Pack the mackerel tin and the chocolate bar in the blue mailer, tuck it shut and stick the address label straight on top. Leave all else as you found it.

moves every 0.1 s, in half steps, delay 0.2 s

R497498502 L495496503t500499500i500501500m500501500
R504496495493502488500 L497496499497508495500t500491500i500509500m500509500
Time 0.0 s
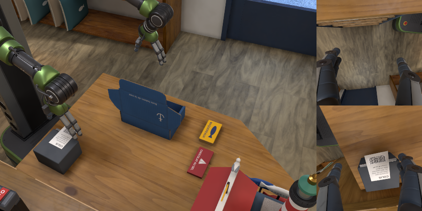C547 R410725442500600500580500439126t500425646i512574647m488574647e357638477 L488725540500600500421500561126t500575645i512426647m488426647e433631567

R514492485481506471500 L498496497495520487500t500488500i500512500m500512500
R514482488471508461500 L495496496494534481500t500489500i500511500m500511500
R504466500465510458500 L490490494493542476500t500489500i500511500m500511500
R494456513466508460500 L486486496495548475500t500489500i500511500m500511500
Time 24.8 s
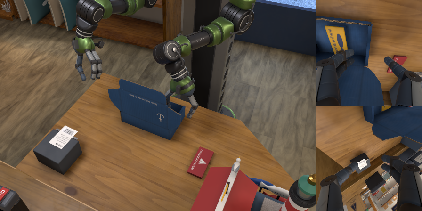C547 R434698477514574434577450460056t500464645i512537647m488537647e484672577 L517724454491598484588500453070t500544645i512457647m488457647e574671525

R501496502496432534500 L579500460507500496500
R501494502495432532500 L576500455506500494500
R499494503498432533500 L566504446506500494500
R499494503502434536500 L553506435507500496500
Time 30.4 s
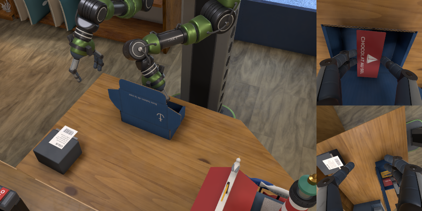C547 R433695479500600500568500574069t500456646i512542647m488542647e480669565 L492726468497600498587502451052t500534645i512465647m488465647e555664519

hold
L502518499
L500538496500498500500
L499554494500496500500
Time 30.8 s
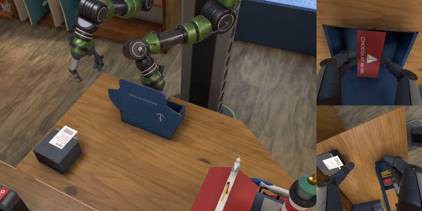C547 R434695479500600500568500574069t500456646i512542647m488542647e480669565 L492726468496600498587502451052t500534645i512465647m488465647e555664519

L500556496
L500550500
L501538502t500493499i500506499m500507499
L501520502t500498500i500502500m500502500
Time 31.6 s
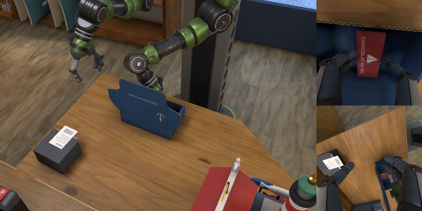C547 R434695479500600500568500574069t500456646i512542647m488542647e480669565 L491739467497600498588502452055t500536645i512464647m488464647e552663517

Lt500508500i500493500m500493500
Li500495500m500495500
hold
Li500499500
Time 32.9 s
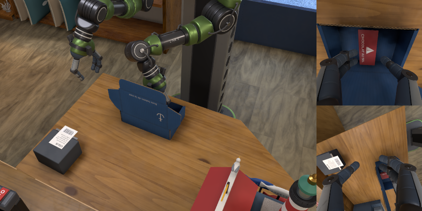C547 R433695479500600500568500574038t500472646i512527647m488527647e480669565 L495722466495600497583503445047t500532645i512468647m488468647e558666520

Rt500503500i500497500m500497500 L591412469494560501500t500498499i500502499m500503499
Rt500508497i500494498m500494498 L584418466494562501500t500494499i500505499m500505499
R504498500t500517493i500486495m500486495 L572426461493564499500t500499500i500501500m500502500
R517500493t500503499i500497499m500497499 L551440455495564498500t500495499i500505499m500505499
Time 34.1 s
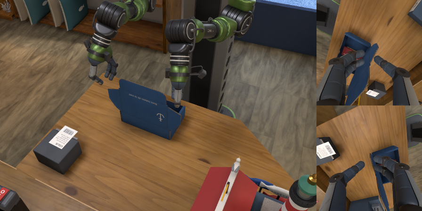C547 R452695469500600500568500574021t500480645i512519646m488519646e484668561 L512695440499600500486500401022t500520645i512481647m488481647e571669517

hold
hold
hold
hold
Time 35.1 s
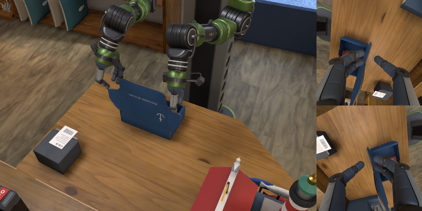C547 R456699467500600500568500574021t500480645i512519646m488519646e485668561 L511698437500600500476500403022t500520645i512481647m488481647e571669517

R501538502t500504500i500496500m500496500 L502538503t500497500i500505500m500504500
R501524502 L501524502t500496500i500506500m500505500
Rt500505500i500495500m500495500 L501510502t500496500m500505500
Rt500505500i500495500m500495500 Lt500496500i500506500m500505500
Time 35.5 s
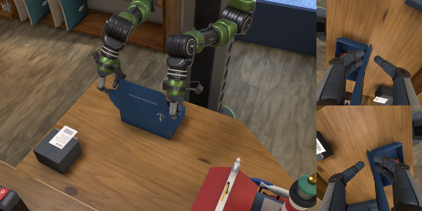C547 R455707467500600500568500574019t500481645i512517646m488517646e486669563 L511707438500600500476500403020t500519645i512483647m488482647e572669518

Rt500505500i500495500m500495500 Lt500496500i500506500m500505500
Rt500505500i500495500m500495500 Lt500496500i500506500m500505500
Rt500505500i500495500m500495500 Lt500496501i500506500m500506500
Rt500505500i500495500m500495500 Lt500496501i500506500m500506500
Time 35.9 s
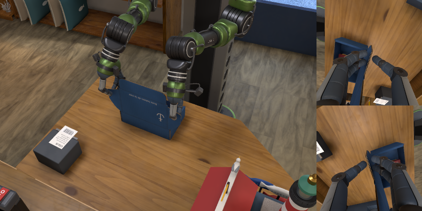C547 R455707467500600500568500574007t500487645i512512647m488512647e486669563 L511707438500600500476500403008t500514645i512489647m488488647e572669518

Rt500499500i500495500m500500499 Lt500495500m500501499
Rt500503499i500499500m500497499 Lt500497498i500503498m500504498
Rt500508496i500495498m500492497 Lt500491495i500506496m500508496
Rt500515493i500492495m500488495 Lt500487492i500510494m500513494
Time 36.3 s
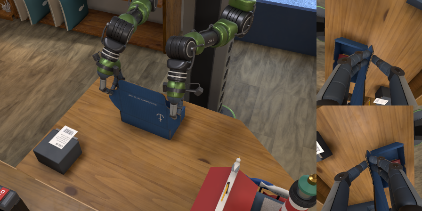C547 R455707467500600500568500574002t500489646i512506647m488511647e486669563 L511707438500600500476500403001t500511646i512495647m488490647e572669518

R502498503500502500500t500515492i500490495m500486494 Lt500485493i500511495m500514494
R503498505499512498500m500486494 L501498506501490502500
R507498508498522497500 L503498510503478505500t500487494
R510498513496536493500 L504498516504464507500
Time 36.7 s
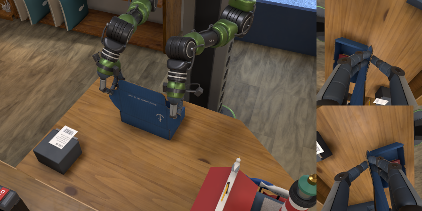C547 R455707467500600500568500573000t500492644i512505646m488509647e486669563 L511707437500600500476500403000t500509644i512496646m488492646e572669518

R512498516496546489500t500513494 L506498519505454509500i500509495
R514500517495552487500 L506498522506448510500
R514500517495556487500 L506500522509444511500
R516500516493556488500 L504500523508442514500
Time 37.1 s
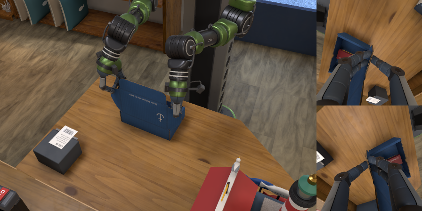C547 R457707469504600498581498559000t500492644i512505645m488509647e486669564 L512707439496600502495502400000t500509645i512497646m488492647e572669519

R518500515492556486500 L502500524506442515500
R518502515489556485500 L502500524505444518500
R520502514487556485500 L500502525505444518500
R520502514485554486500 L499502523505444520500
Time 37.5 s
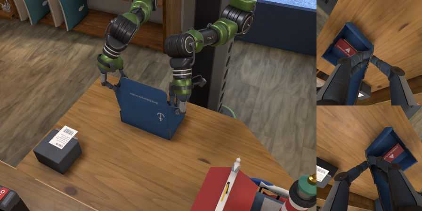C547 R460708472511599490597492524000t500492644i512505645m488509647e487670565 L513708444486599503533508406000t500509644i512497645m488492647e573670520

R520502514485554486500 L498502524503444521500
R521504513482552485500 L498502524502446524500i500508497m500514494
R521506513478552482500 L498504524501448527500
R521506513476550482500 L498506524501448530500
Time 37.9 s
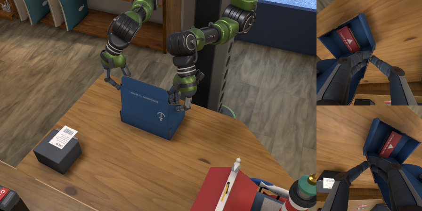C547 R463708474514596477598484491000t500492644i512505645m488509647e488671569 L513708447473596498562516423000t500509644i512496645m488492647e576671523

R523508512474550483500 L497506527499450531500
R524510514471546485500 L498508529495452532500
R525516520466542489500 L502514531489458534500
R525528532459526500500 L510526538476472534500
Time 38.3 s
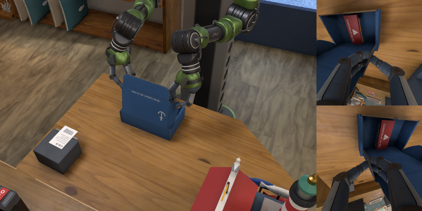C547 R466709475513591460590472467000t500492644i512505645m488509647e489672575 L512709451460591489578527444000t500509644i512496646m488492647e580672528

R525538541453512515500 L518536545462486531500
R522542543455496526500m500486493 L522540543453502522500i500510495m500514492
R515538535459486530500 L520538535452512516500
R510532526469484527500 L516530523459516509500
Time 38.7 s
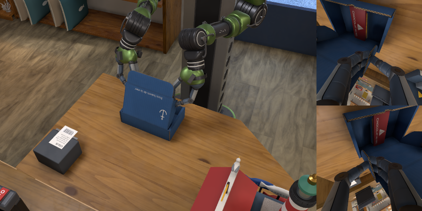C547 R471714480503576435584463460000t500493644i512506646m488509647e492672598 L514714458445576466580537454000t500509644i512495646m488492647e597672544

R507524517478486522500 L511524515469514506500
R503514510 L505514509481508504500
R503506505494496506500
Rt500512495i500489495
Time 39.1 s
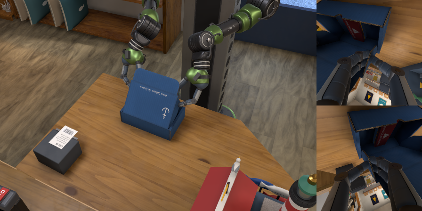C547 R472719484498564423591470472000t500493644i512506646m488509647e492671608 L516719461438564455574530440000t500509644i512495646m488492647e605670550

R501500502
hold
Lt500491496i500508496m500510495
Lt500497499i500503499m500504499
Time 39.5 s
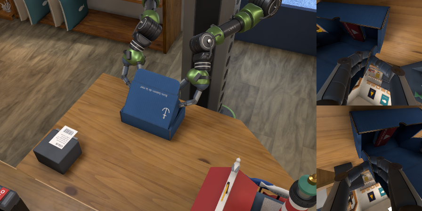C547 R472720485497562422593472475000t500493644i512506646m488509647e492670609 L516720461437562454573529438000t500509644i512495646m488493646e606670551

Lt500501500i500499500m500499500
Lt500502500i500498500m500498500
Lt500503500i500497500m500497500
Lt500503500i500496500m500496500
Lt500503500m500497500
hold
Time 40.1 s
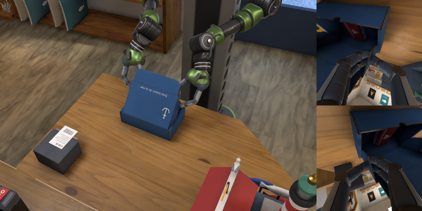C547 R472720485497563422593472475000t500492644i512506646m488509647e492670609 L516720461437562454573529438004t500512644i512493646m488490647e607670551

L502496503t500504500i500494500m500496500
L514484513t500513501i500486500m500488500
L528472521502500499500t500521501i500478500m500480500
L554462522510504494500t500527501i500473500m500474500
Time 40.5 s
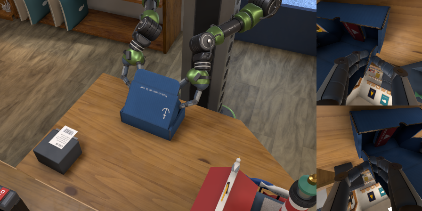C547 R472720485497563422593472475000t500493644i512506646m488509647e492670609 L516719462437562454573529438011t500516644i512488646m488486647e607670551

L572462514522508490500t500529500i500471500m500471499
L580472491538514485500t500519500i500478500
L574488467552518482500
L544496440558524481500m500494500
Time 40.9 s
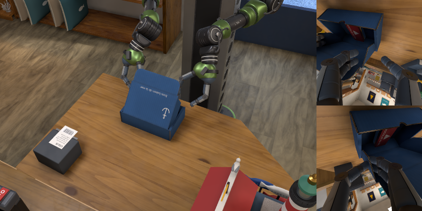C547 R472720485497563422593472475000t500493644i512506646m488509647e492670609 L527714465438569462573531439070t500545646i512459647m488458647e608668558

Rt500511495i500488494m500485492 L513500421559530483500
L482502404558532485500
L461500395558534488500
L450500395557532491500
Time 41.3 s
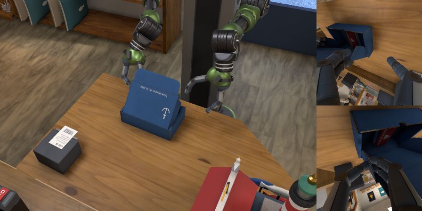C547 R472720485497562422593472475000t500493644i512506646m488509647e492670609 L534714454444583498568544441085t500551646i512450647m488449647e589673537

L446498400555532492500
L442500418548532496500
L438502439539532501500
L431506459532532507500
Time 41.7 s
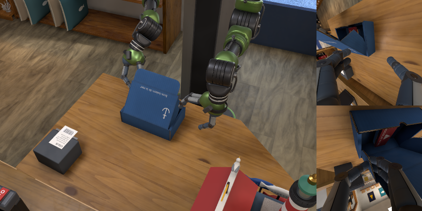C547 R472720485497563422593472475000t500493644i512506646m488509647e492670610 L524714436453579539559561447085t500551646i512450647m488449647e573664500

L416510490522532518500
L403514520511532528500
L398518547505532536500
L399518557500530541500
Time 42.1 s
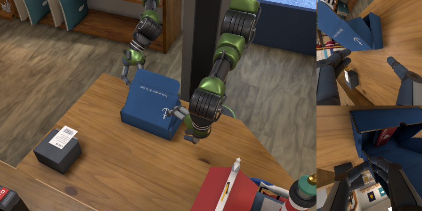C547 R472720485497563422593472475000t500493644i512506646m488509647e492670610 L511715431459566563543575449085t500551646i512450647m488449647e562650481

L401520561499528542500
L407520562496526541500
Rt500510496 L432526562496520534500
L464532562497514523500
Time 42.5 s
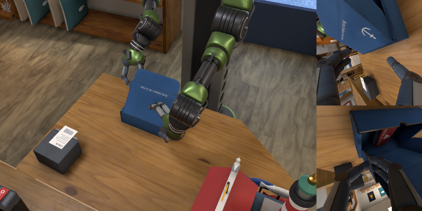C547 R472720485497563422593472475000t500493644i512506646m488509647e492670610 L494718440457556571516582445085t500551646i512450647m488449647e557648481

L495534556500506512500
Rt500508497i500491495m500488494 L511528544
Rt500503499i500497499m500496498 L513516527499500503500
Rt500499500i500501500m500501500
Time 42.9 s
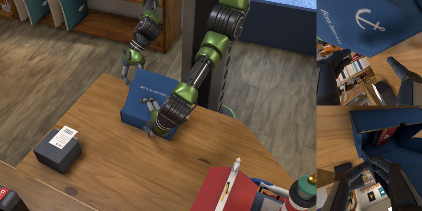C547 R472720485498563422593472475000t500492644i512506646m488509647e492670610 L486724451456550575497583444085t500551646i512450647m488449647e556652488

Rt500498500i500502500m500502500
Rt500496500i500503500m500503500
Rt500496500i500503500m500503500
hold
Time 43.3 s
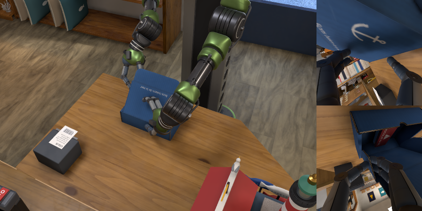C547 R472720485498563422593472475002t500491644i512509646m488511647e492670610 L487725454456549575496582444085t500551646i512449647m488449647e557653489

Ri500503500
R503496505t500497501i500505500m500502500
R502484520t500496501
R503468537499502498500t500502501i500496500m500494499
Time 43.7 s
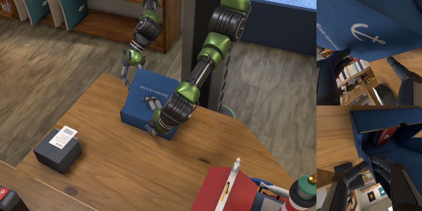C547 R472720485498562422593472475008t500487644i512511646m488514647e492670610 L487725453456549575496582444085t500551646i512449647m488449647e557654489

R508448558499508494500i500496501
R513436568497518486500i500496500m500499499
R524438558491532473500t500505500i500495500
R531448538488542463500t500505500i500494500m500503500
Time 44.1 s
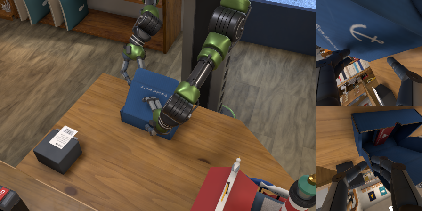C547 R473713492497562422591470472005t500488645i512511647m488510647e491668618 L487726453456549575496583444085t500551646i512449647m488449647e557654489

R535458521485550458500t500505500
R537462513487552457500t500501499i500499499m500498500
R541464507489554456500t500506497i500495497m500493498
R544466500489554456500t500511494i500491495m500489496 Li500501499
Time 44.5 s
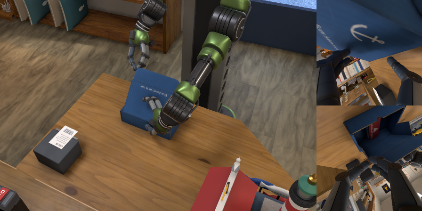C547 R478704498488557419571448453000t500493645i512506647m488513646e487667621 L487725454456549575496583444085t500551646i512449647m488449647e557653489

R547470489490554455500t500514493i500489495m500487495
R552474478490552455500t500509496i500492497m500493498 Li500502500
R555478467492552454500t500502499i500497499m500500501 Li500502500
R557480459492552454500t500498502i500500501m500503502
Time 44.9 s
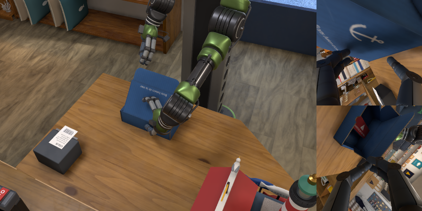C547 R486698498476556421535429439000t500498643i512503645m488505644e485670612 L487725454456549575496582444085t500551646i512449646m488449647e557653489

R557482454495552455500t500498501
R553484456495548459500
R544486464496540465500t500501500i500498499m500501500 Li500502501
R532490475497530474500m500500499
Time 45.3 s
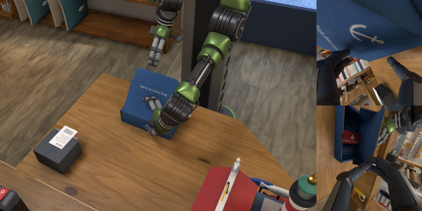C547 R496695490468561427492422438000t500496644i512505646m488507646e489672597 L487726454456549575496583444085t500551646i512449646m488449647e557653489

R518494487498516485500m500499500
hold
R501498502
hold
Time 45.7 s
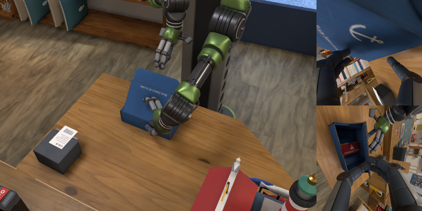C547 R501694485464564432471423443000t500496644i512504646m488508646e491673591 L487725453456549575496583444085t500551646i512449647m488449647e557653489

hold
R497504495500502500500
R493510488
R490514483
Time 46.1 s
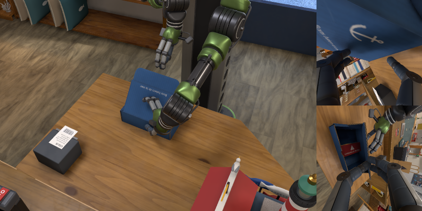C547 R501694485464565432470424443000t500496645i512504646m488507646e491673590 L487725453456549575496583444085t500551646i512449647m488449647e557653489

R491516484
R496520493497500502500
R502524503495500503500
R509532516491500505500
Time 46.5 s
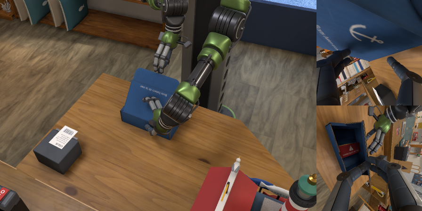C547 R499697482464564432470423443000t500496644i512504646m488507646e491673589 L487725453456549575496583444085t500551646i512449647m488449647e557653489

R510544522490500506500t500505498i500493498m500495498
R510554522486500508500t500511494i500489495m500491495
R509558520483500507500t500513493i500487495m500490495 Li500499500
R505564513482500508500
